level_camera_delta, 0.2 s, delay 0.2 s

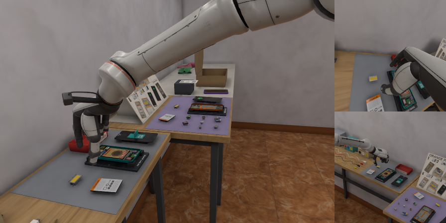R -258 326 575, -20 98 -3, -63 -11 77, 52, tips 22 17 177, 22 119 178, 9 62 106, -14 57 93, -30 55 84. Camera 409, -2 35 94, 100 5 0

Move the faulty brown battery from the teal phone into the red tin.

R517499519495532508478t500514500i500480500m500500500r500500500l500500500
